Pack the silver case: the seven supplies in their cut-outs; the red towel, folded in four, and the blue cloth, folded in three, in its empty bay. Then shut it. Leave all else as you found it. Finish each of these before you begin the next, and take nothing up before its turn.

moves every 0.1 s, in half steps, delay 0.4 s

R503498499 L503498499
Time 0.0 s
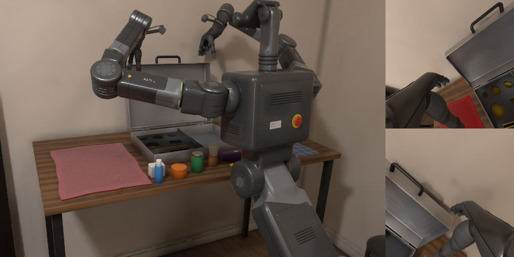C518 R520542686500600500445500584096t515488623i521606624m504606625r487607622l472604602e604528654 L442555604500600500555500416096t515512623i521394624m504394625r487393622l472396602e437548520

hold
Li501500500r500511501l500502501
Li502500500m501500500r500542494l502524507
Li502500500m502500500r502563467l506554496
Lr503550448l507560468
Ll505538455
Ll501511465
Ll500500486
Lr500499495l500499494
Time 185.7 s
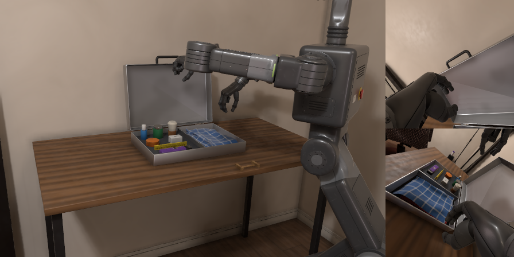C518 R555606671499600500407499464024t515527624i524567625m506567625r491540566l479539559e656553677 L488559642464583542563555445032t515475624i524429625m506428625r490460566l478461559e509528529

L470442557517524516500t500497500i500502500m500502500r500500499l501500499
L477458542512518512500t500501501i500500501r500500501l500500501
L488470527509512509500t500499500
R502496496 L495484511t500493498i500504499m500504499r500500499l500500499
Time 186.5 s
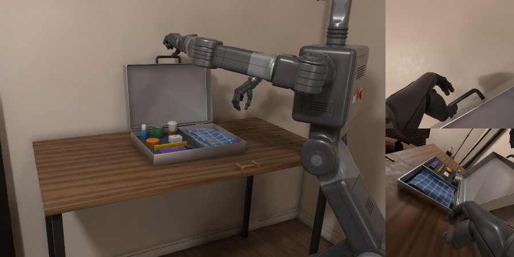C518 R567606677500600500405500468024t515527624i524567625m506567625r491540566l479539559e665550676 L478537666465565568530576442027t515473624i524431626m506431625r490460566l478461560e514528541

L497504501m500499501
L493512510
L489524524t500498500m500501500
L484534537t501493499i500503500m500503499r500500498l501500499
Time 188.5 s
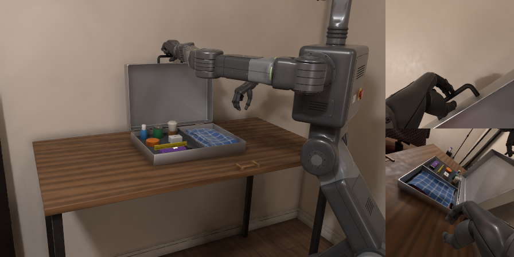C518 R568605677500600499405500468024t515527624i524567625m506567625r491540566l479539559e666549676 L477545667465563569529577444013t515466625i524438626m506438626r490460566l479461560e512537539

L554522399t500502500i500499500m500499499
L553530401502502501500i500499499e494534410
L553538401504502502500e501536410
L550544404i500499500
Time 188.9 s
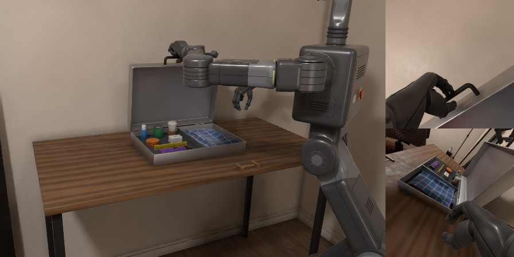C518 R568606677500600499405500468024t515527624i524567625m506567625r491540566l479539559e665550676 L487545646463561571528579446013t515467625i523439626m506439625r491460566l479461560e506543517

L548554407504500502500
L546560411
L544568417504502502500m500500501e526548422
L543574418
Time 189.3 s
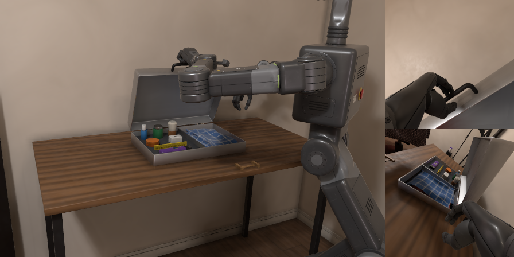C518 R568606677500600500405500468024t515527624i524567625m506567625r491540566l479539559e665550676 L498552626463558572526581448016t515468625i523438625m506438625r491460566l479461560e506551498

L541580424504502502500
L536584429
L534590434504500502500e543542438
L531594440504500502500
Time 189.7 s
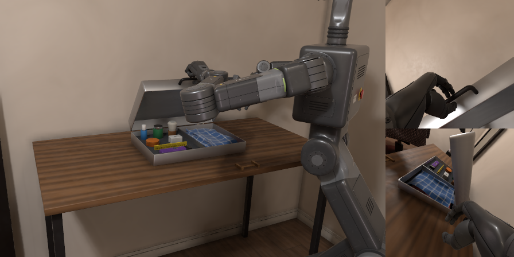C518 R568606677500600499405500468024t515527624i524567625m506567625r491540566l479539559e665550676 L507564608462556574525583450016t515469625i523437625m506438625r491460566l479461560e511561482

L528598447504500502500t500498499
L523602453
L519592462504500502500e530530476
L515578472t500497499
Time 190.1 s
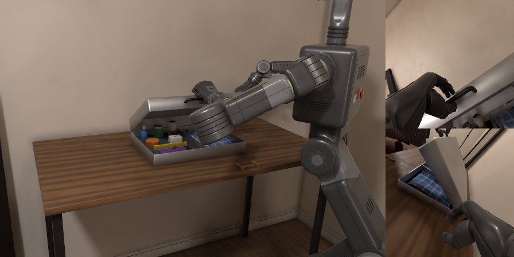C518 R568605677500600500405500468024t515527624i524567625m506567625r491540566l479539559e665550676 L514582594462554575525584452017t515470625i523437625m506438626r491460566l479461560e520570469

L512564479
L507556484502502501500
L506548487
L504538491t500497500
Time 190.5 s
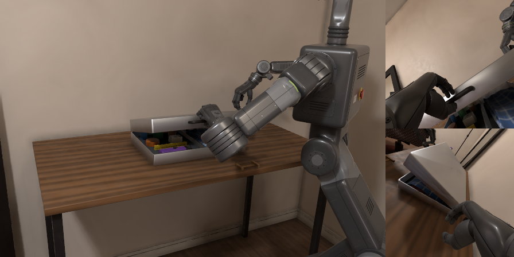C518 R568606676500600500405500468024t515527624i524567625m506567625r491540566l479539559e665550676 L518601586461552576524585454018t515470624i523437625m506438626r491460566l479461560e527577464

L502528495
L502524496501500503500
L502520496t501496499
L500518496
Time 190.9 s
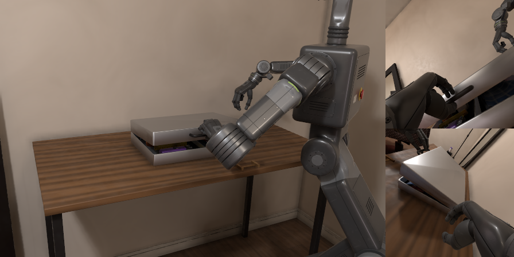C518 R568605676500600500405500468024t515527624i524567625m506567625r491540566l479539559e665550676 L520613583462551577523586455017t515470624i523437625m506438626r491460566l479461560e529580463

L499514497
L501512498
L501510498
L502510496
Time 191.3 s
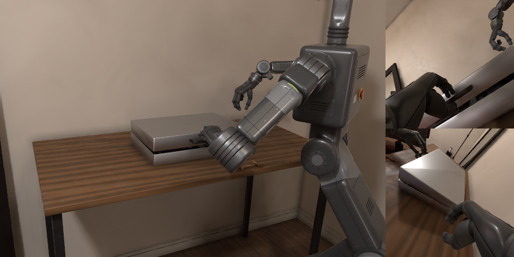C518 R568605676500600500405500468024t515527624i524567625m506567625r491540566l479539559e665550676 L520618582461550577522587455017t515469625i523437625m506438626r491460566l479461560e530582464

L501508498
hold
Lt500501500
Lt499502500
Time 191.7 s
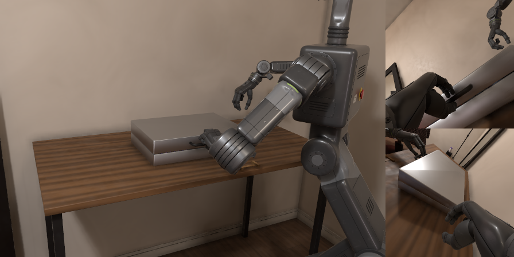C518 R568605676500600500405500468024t515527624i524567625m506567625r491540566l479539559e665550676 L520621582461550577522587455016t515468624i523437625m506438626r491460566l479461560e531583465

Lt499502501
L499498497t500504501i500498500m500497500
L500498496
L503496493
L507492485t500504500i500497500m500497500
L510484478t500502500i500498500m500498500
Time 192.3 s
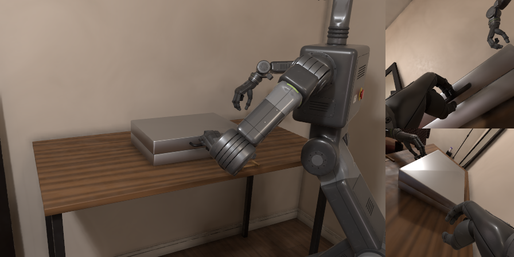C518 R568606677500600500405500468024t515527624i524567625m506567625r491540566l479539559e665550676 L520622582461550577522586455016t515468624i523437625m506438626r491460566l479461560e531584465

L509474469499498497500t500505500i500495500m500496500e496472474
L503466464495498496500t500501500i500498500m500499500
L482452466485500493500t500505500i500495500m500495500
L460440471476500489500t500502500i500499500m500498500
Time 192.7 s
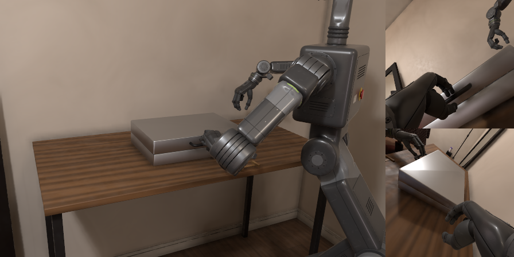C518 R568606677500600500405500468024t515527624i524567625m506567625r491540566l479539559e665550676 L521621580461550577522586455023t515472625i523434625m506434626r491460566l479461560e531582462

L446430474472500485500t500505500i500495500m500495500
L443428475470500484500t500502500i500499500m500499500
L445430476470502484500t500505500i500495500m500495500
L450434475472500485500t500500499i500501500m500500499e494412475
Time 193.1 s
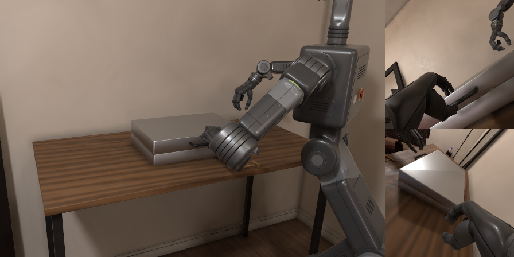C518 R568605676500600500405500468024t515527624i524567625m506567625r491540566l479539559e665550676 L520613573462557573526582449031t515476625i523430625m506430626r491460566l479461560e530571455

L459448479477500488500t500504500i500496500m500496500
L467458485483500490500t500503500m500497500
L482476492490500493500
hold
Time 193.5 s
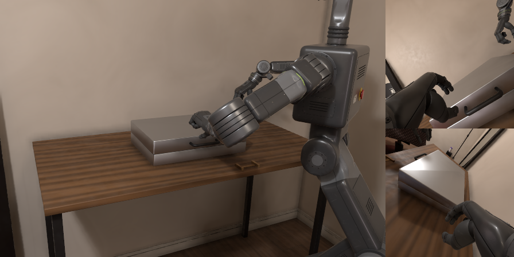C518 R568605676500600500405500468024t515527624i524567625m506567625r491540566l479539559e665550676 L509600568470574560533567433039t515480625i523426625m506426626r491460566l479461560e528553448

hold
hold
hold
hold
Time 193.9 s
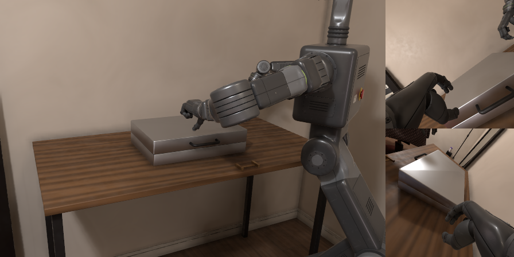C518 R568605676500600500405500468024t515527624i524567625m506567625r491540566l479539559e665550676 L504593565474582551537557427045t515483624i523423625m507423626r491460566l479461560e528546447

hold
hold
hold
hold
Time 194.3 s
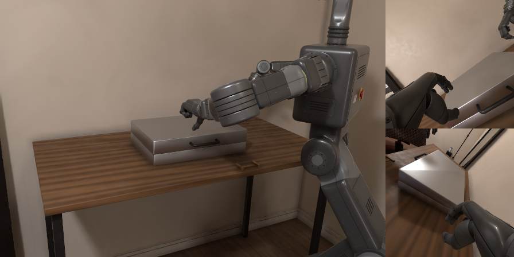C518 R568605676500600500405500468024t515527624i524567625m506567625r491540566l479539559e665550676 L504593565474582551537557427045t515483624i523423625m507423626r491460566l479461560e528546447

hold
hold
hold
hold
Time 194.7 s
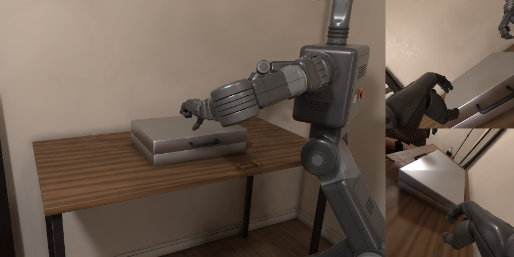C518 R568605676500600500405500468024t515527624i524567625m506567625r491540566l479539559e665550676 L504593565474582551537557427045t515483624i523423625m507423626r491460566l479461560e528547447

L500498500
done
